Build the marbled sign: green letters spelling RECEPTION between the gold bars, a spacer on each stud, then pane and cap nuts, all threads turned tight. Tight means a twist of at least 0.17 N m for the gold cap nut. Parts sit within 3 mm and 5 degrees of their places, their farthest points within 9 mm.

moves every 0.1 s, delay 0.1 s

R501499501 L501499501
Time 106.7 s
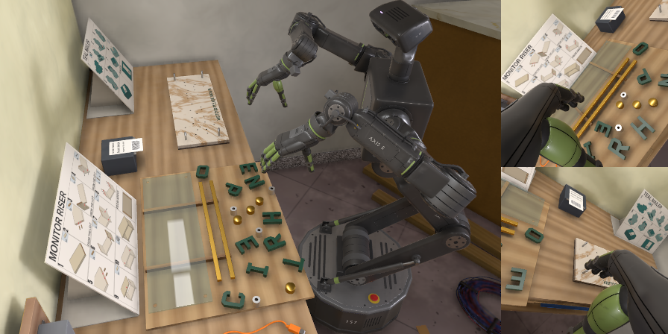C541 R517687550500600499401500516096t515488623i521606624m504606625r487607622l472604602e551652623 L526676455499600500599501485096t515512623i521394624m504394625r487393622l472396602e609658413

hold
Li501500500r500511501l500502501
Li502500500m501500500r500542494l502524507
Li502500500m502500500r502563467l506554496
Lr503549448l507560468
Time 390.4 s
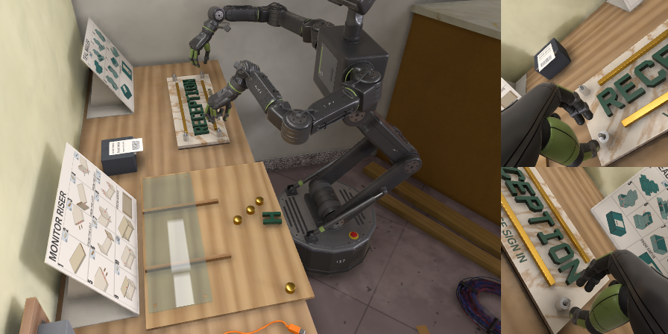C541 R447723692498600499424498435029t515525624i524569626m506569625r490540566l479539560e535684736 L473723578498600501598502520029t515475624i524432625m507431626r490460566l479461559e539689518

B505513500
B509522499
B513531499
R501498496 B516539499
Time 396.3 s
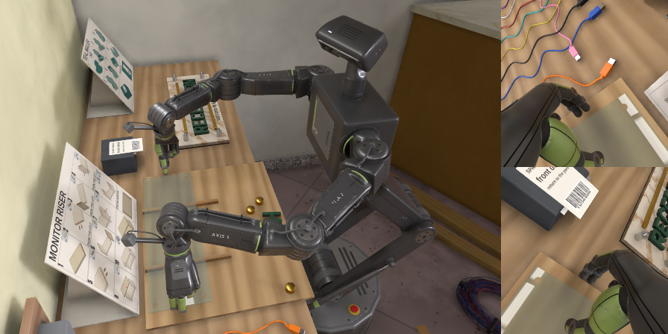C541 R432728514507594466481535592060t515509624i524584626m506584625r490540566l479539560e484679566 L457730397492594534480465591060t515491625i524416625m507416626r490460566l479461559e532688407

hold
hold
R502501500 L501501501
R502503498 L501504501
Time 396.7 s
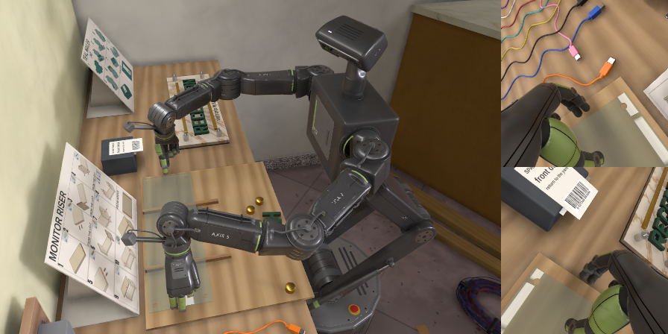C541 R432729515507594466481535592060t515509624i524584626m506584625r490540566l479539560e484680566 L457730397492594534480465591060t515491625i524416625m507416626r490460566l479461559e532689407

R503507496 L502507500500499500500
R504510495 L503510499
R504511495 L503511500
R503511496 L503510502
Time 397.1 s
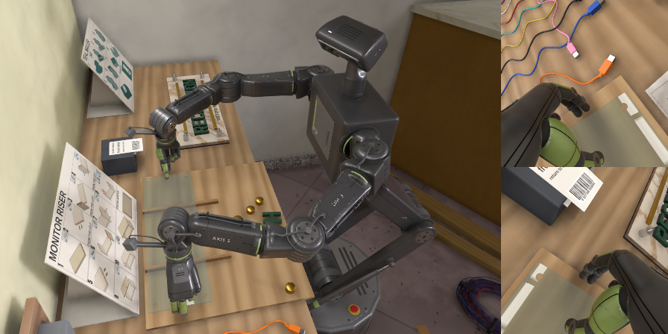C541 R433733512507594466481535592060t515509624i524584626m506584625r490540566l479539560e484682565 L458735397492594534479465591060t515491625i524416625m507416626r490460566l479461559e533691406

R502509498 L502508502
R502507499 L501507503
R501504500 L500504503
R501502500 L500502502
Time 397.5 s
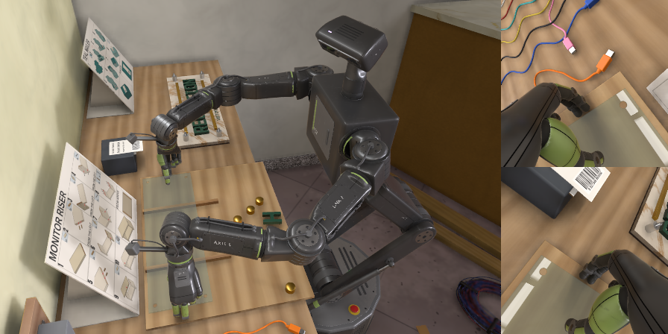C541 R433737511507594466481535592060t515509624i524584626m506584625r490540566l479539560e484684564 L458739397492594534479465591060t515491625i524416625m507416626r490460566l479461559e533693406

L501500501
R501500501
Ri500501500
Li499500500
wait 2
Lm499499499
R501499500 L501499502i500499500
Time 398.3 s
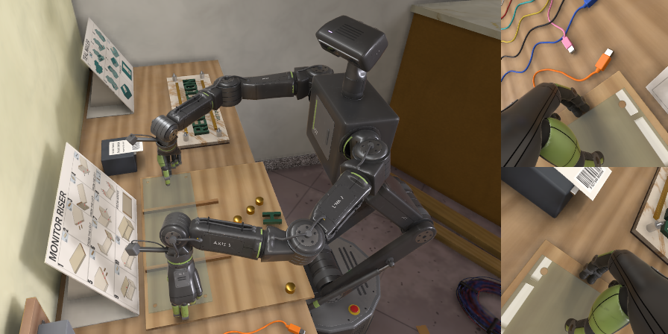C541 R433737511507594466481535592060t515509624i523583626m506584625r490540566l479539560e484684563 L458739397492594534479465591060t515491625i523416625m506416626r490460566l479461559e533693407

R501499499 L501499503501500500500
R501500498i501502499 L501499504
R501500497 L500499504
R501500497 L500500505
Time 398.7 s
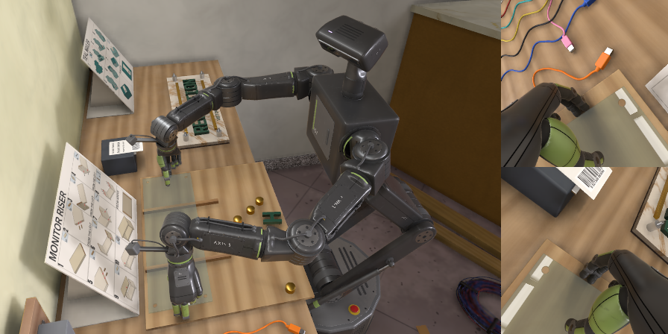C541 R433737510507594466481535592061t515509624i524585625m506584625r490540566l479539560e484684562 L458739398492593535479464591061t515491625i523415625m506415625r490460566l479461559e533693407

R501499497 L500500505
R502499497i500499501 L500500505
L500500505m501501501
Ri499498501 Li500501500
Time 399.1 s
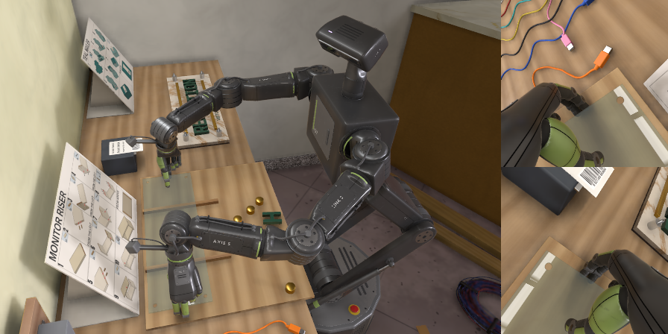C541 R433737509507594466481534592062t515509624i524586625m506586626r490540566l479539560e484684561 L458739399492594534479465591062t515491625i524414625m506414625r490460566l479461559e533693407

R501500499 L500500504i500502500
R501500499499500500500i499497500 Li500503500m500503500
hold
Rm500497499 Li500504500
Ri500496500
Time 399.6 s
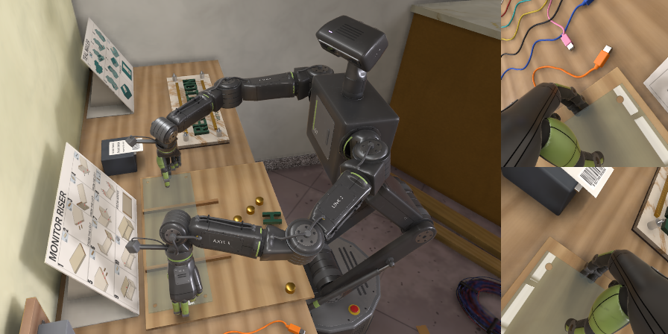C541 R433737508506594466481535592062t515509624i524586625m506586625r490540566l479539560e484684561 L458739399492594534479465591061t515491624i524414625m507414626r490460566l479461559e533693407

R502499500 L500498503m500503500
R502496500m500497500 L500496503
R502491499 L500491503i500504501m500504500
R502483499i500496500m500496500 L500483504m499504499
R502473500 L500473504i500506500
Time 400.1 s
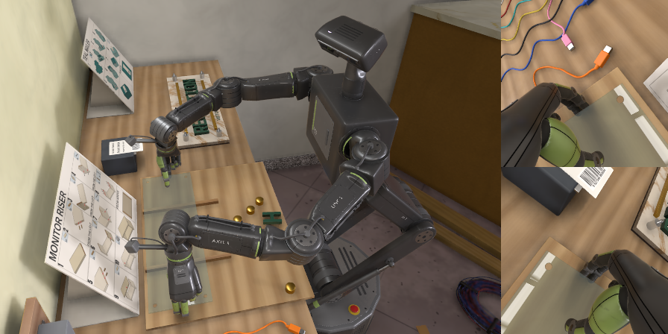C541 R433735508507594466481535592063t515509624i524587625m506587626r490540566l479539560e484683561 L457737399492593535478464591063t515491625i524413626m507413626r490460566l479461559e533692407

R503466501i499494500m500494499 L501465504
R503463500i499493500 L501462503i499507500m500506499
R502461500m500493499e502477493 L500461503i499507500m500506499e492479503
R502461500i499493500e503474492 L500462504
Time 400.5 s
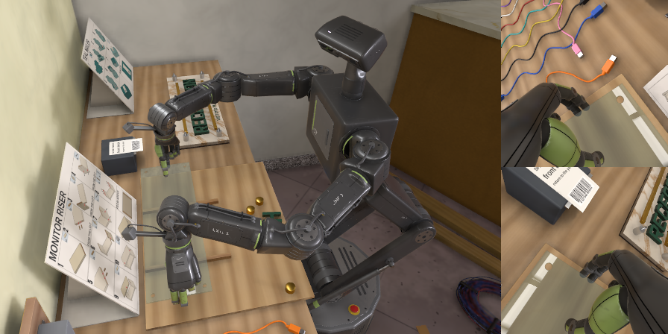C541 R434721508507594465481535592062t515509624i524586625m506586626r490540566l479539560e484676561 L458723399492593535478464591062t515491625i524414626m506414626r490460566l479461559e532686407

R502462500i499492500e504473491 L500462504i500508499m500507498
R503463499e505476489 L500462504
R503465499i500492499m500493498 L501464504e493477506
R503472499 L501472505m500506499e497478504
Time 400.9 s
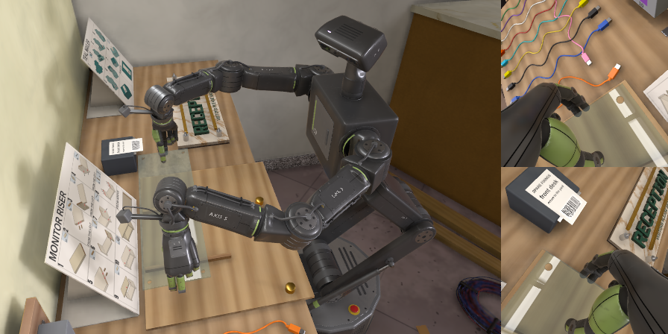C541 R433707509507594466481535592061t515509624i524585625m506585625r490540566l479539560e486666559 L457710399492593535478464591061t515491625i524415625m506415625r490460566l479461559e530678408

R503480499m500493499 L500480505i499507500e495485505
L500488504e496491504
R503494498i499493500 Li499508500
hold
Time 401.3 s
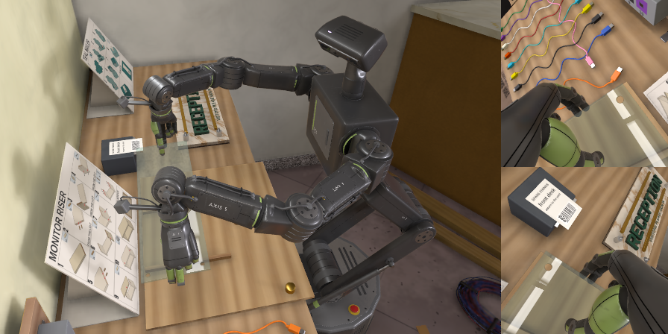C541 R433703509507594466481535592061t515509624i524585625m506584625r490540566l479539560e487664557 L458706399492593535478464591061t515491625i524415625m506415625r490460566l479461559e530674408

Ri499492500
hold
Lm500507500 B500499500
Li499509500 B501492495
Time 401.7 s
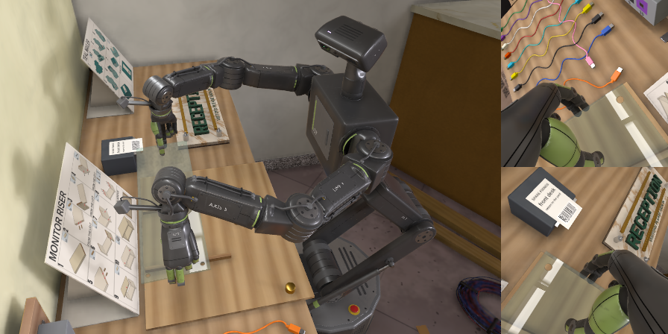C541 R434703508507594466481535592061t515509624i524585625m506585625r490540566l479539560e487664558 L458706399492593535478464591061t515491625i524415625m506415625r490460566l479461559e530674408

B502479486
R502496503m499494499 B502464476
B502452468
Li500510500 B503444463
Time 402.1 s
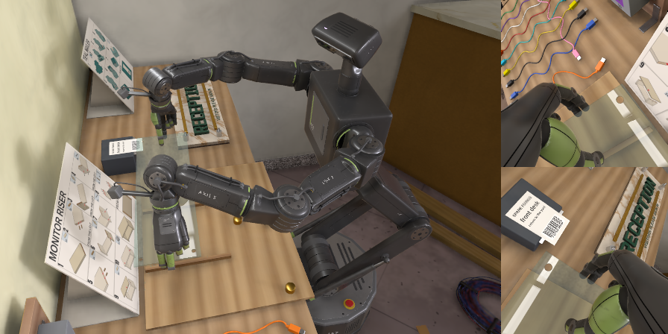C541 R430703531505594466487535593060t515509624i523584625m506584625r490540566l479539560e486664578 L446706421494593536484463592061t515491625i523415625m506415626r490460566l479461559e519673426

Ri500492500m500494499 B503441461
B503443462
B503450466
Li499509499m499506498 B502460473
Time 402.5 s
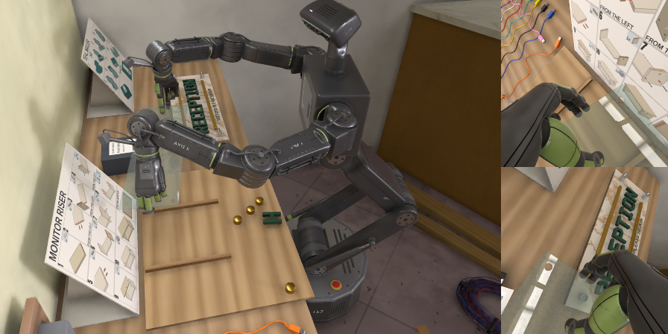C541 R426703575501594465498535594061t515509624i524585625m506585625r490540566l479539560e487664613 L430705463499593536495464593060t515491625i524416626m507416626r490460566l479461559e503674458

B501472481
B501486491
Ri499491500
Rm500493499
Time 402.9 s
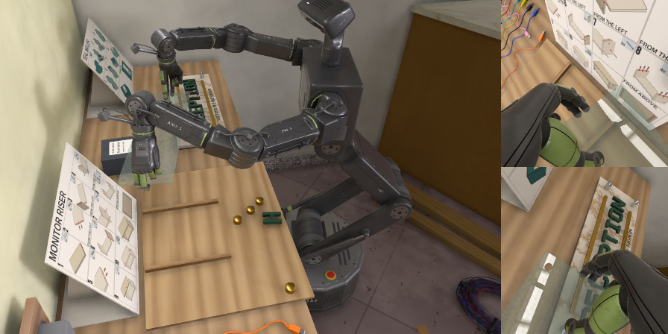C541 R426703588499594465502535594061t515509624i524585626m506585625r490540566l479539560e488664623 L426705476500593536498464593059t515491625i524417625m506417625r490460566l479461559e499674468

Ri499490499 Lm500504499
hold
Li499508500
hold
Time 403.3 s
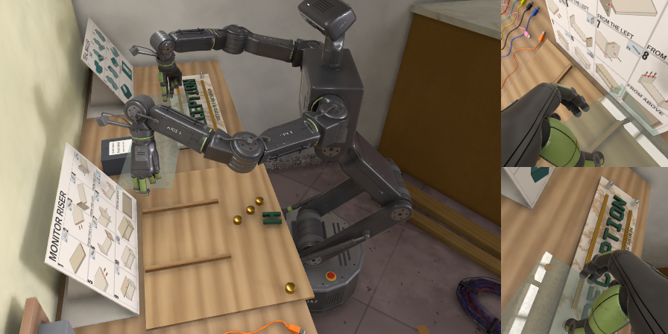C541 R426703586499594465501535594060t515509624i524584625m506584625r490540566l479539560e488664623 L426706474500593536498464593060t515491625i524416625m506416625r490460566l479461559e499674468

Rm501494499 Lm500505500
hold
hold
Rm500495500
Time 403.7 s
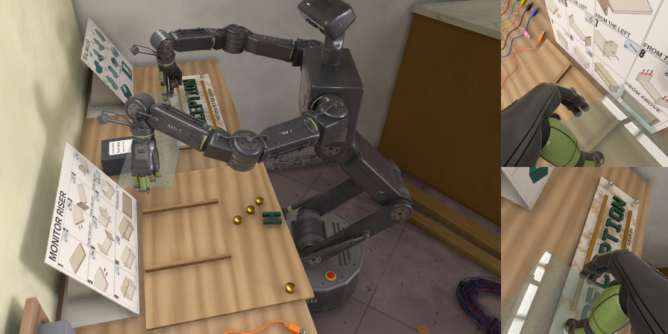C541 R426703586499594465501535594059t515509624i524583625m507584625r490540566l479539560e488664623 L426706475500593536498464593061t515491625i523415625m506415626r490460566l479461559e499674468

Ri499492500
Lm500506499
Ri499492500m499495499 Li500510499
Lm501507499
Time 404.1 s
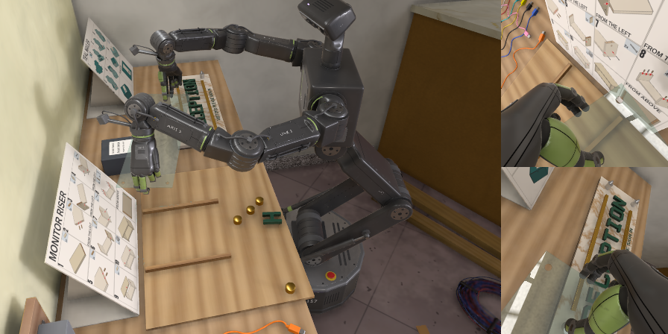C541 R426703587499594465501535594060t515509624i524584625m507584626r490540566l479539560e488664623 L426706475500593536498464593061t515491625i524415625m506415626r490460566l479461559e499674468

R503496501 L502495508
R503496506 L503495513499500500500m500506499
R503495515500498501500e502492512 L506494522499499500500e499494504
R504495525e504488522 L509494532500499501500e500490502
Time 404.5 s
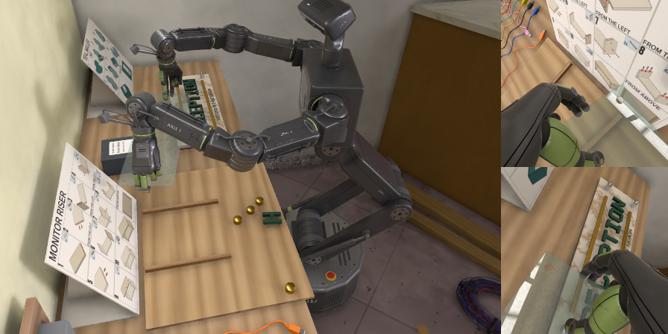C541 R426703590499594465501535594061t515509624i523585625m506585626r490540566l479539560e489663627 L427706478500594535497465593060t515491625i524416625m507416625r490460566l479461559e499673468

R505495531499498501500e505490527 L511493538500499501500e500489503
R505496533499497501500i500491500m500494498e505495527 L512494540500499501500e498488504
R504495533500497500500 L511494540500499501500e498486507
R504495533500497500500 L511494540500498501500e496485510
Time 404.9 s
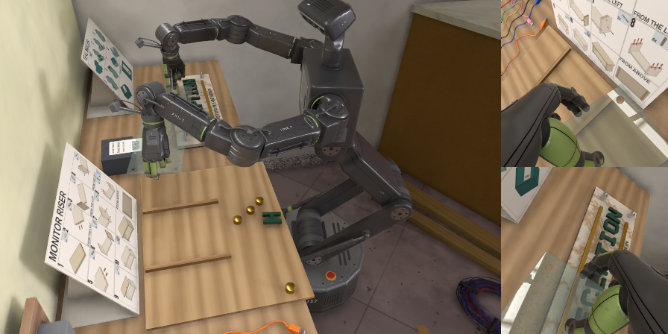C541 R427703605500594465498535594060t515509624i524584626m506585625r490540566l479539560e491660641 L432705493498594535495465594060t515491625i524416625m507416625r490460566l479461559e499668469

R504495533499497501500 L511494540i499509500e496483512
R504495533499497501500 L512494540501499501500e494483514
R504495534500497501500i499491499 L512494540501498501500m499505499e494482516
R504495534500497501500 L512494541500498501500i499509500e494480519
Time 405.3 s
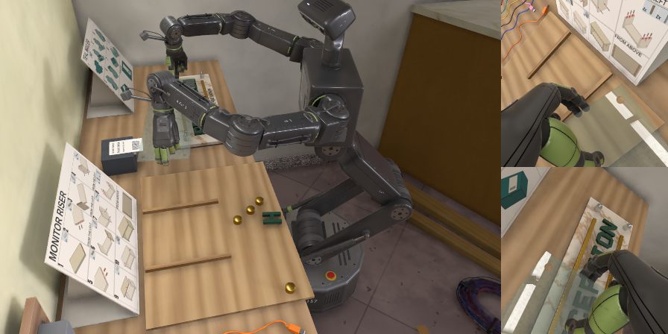C541 R428703620501594465494535593060t515509624i524584626m506584625r490540566l479539560e495661653 L436704509496594535491465593060t515491625i524416625m506416625r490460566l479461559e498662473

R504495533500497501500 L512494540500498500500e495478521
R504494533500497501500 L512494540500498500500e496478523
R504494532500497501500m500495500 L512494540500498501500e496478525
R503495532500497500500 L512494539e497478526
